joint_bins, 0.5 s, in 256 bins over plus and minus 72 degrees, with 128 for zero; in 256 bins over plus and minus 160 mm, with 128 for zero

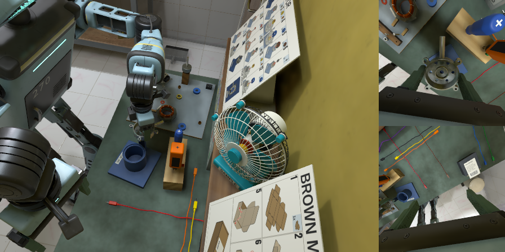R joints 150 52 -103 69 -74 116 -153, 499 -440 423, 0 -1 -100, -16 -99 1, 110. L joints 112 4 -85 81 90 -95 115, 480 -46 182, 0 0 -100, 62 -78 0, 73. Torso joints 455. Base. Camera 728 -528 943, -11 58 -81, 95 30 9

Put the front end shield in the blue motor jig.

128 128 128 128 128 128 128 255 122 114 123 120 123 134 185 163 128 128 128 128
